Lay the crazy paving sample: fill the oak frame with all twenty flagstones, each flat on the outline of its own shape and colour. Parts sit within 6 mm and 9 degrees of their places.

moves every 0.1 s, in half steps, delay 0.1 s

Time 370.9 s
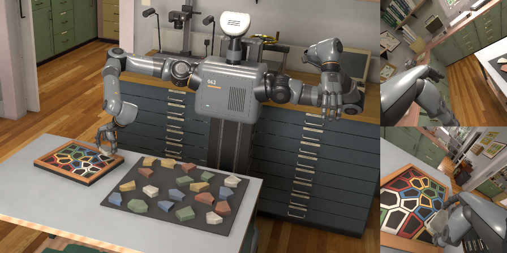C525 R427733673499600501424499565040t517508623i527584625m506545564r486542557e430658738 L626656615499600501503499600096t517513622i529394623m506393625r482393621e678670680

R488508508502508502500
R495508503
R500506500500500500500
hold
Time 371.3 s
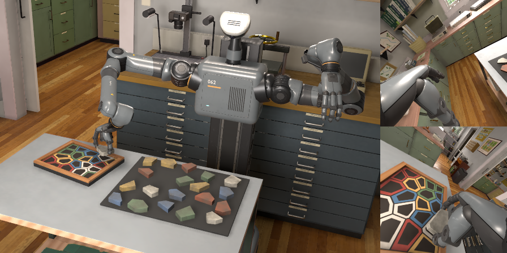C525 R424735676499600501429498570040t517508623i527584625m506545564r486542557e430658739 L626656615499600501503499600096t517513622i529394623m506393625r482393621e678670680

hold
hold
R500502500500500498500
R502504498503500496500
R502506500
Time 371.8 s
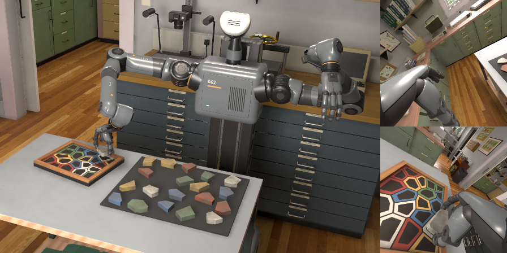C525 R424736676500600502429499570040t517508623i527584625m506545564r486542557e430658739 L626656615499600501503499600096t517513622i529394623m506393625r482393621e678670680

R500508500
R500508500
R500508500
R500508500
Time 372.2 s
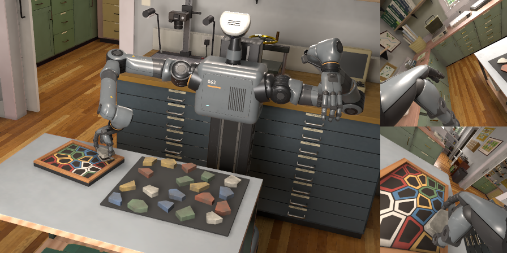C525 R424738675501600503429499570040t517508623i527584625m506545564r486542557e429659738 L626656615499600501503499600096t517513622i529394623m506393625r482393621e678670680

R500510500
R502510502t502508500i499492500
R502508502
R502508502
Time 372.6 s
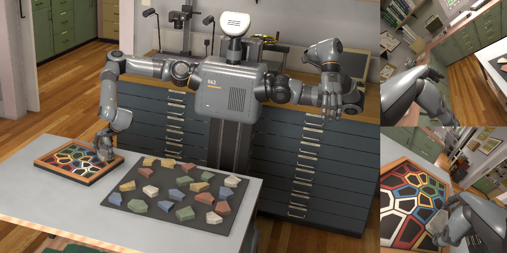C525 R424740676501600503429499570040t517508623i527584625m506545564r486542557e429660737 L626656615499600501503499600096t517513622i529394623m506393625r482393621e678670680

R502508502
R502506502
hold
R502500502
